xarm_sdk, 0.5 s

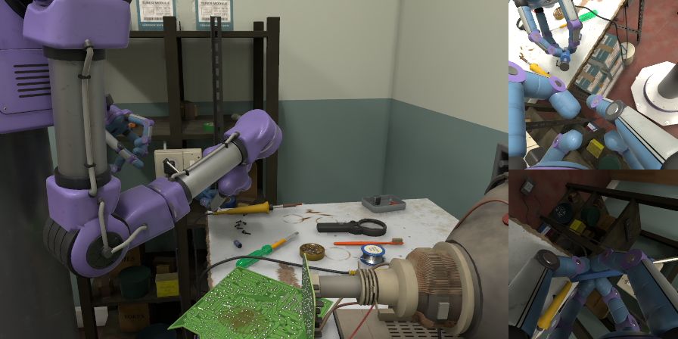R 430 -42 855, 6 71 -70, 59 54 60, 17, tips 0 -19 176, 15 -8 173, -3 18 175, -17 8 174. L 351 126 925, 14 -69 -71, -89 -41 22, 14, tips 0 0 178, 34 0 132, 0 -34 132, -34 0 132. Camera -247 -779 1233, 73 62 -30, 65 -76 0
right.set_servo_cartesian([429.9, -41.6, 855.3, 139.5, -22.5, 150.8])
right.set_gripper_position(74)
right.move_thumb(0.0, -18.7, 175.8)
right.move_index(14.8, -8.1, 173.4)
right.move_middle(-3.2, 17.8, 174.8)
right.move_ring(-17.0, 8.1, 173.6)
left.set_servo_cartesian([351.1, 126.2, 924.9, 162.6, -42.2, -53.5])
left.set_gripper_position(62)
left.move_thumb(0.0, -0.3, 178.4)
left.move_index(34.5, 0.2, 132.0)
left.move_middle(0.2, -34.3, 132.4)
left.move_ring(-34.4, 0.0, 132.1)

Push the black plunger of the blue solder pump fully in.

right.set_servo_cartesian([424.4, -38.3, 854.1, 138.0, -20.9, 156.3])
right.set_gripper_position(7)
right.move_thumb(-4.0, 6.3, 158.3)
right.move_index(-6.6, 17.6, 158.2)
right.move_middle(17.4, -11.1, 152.8)
right.move_ring(6.4, -17.6, 156.7)
left.set_servo_cartesian([358.9, 87.7, 967.0, 152.2, -44.7, -45.0])
left.set_gripper_position(63)
left.move_thumb(0.0, -0.1, 178.5)
left.move_index(34.3, 0.3, 132.3)
left.move_middle(0.2, -34.4, 132.3)
left.move_ring(-33.9, 0.0, 131.8)
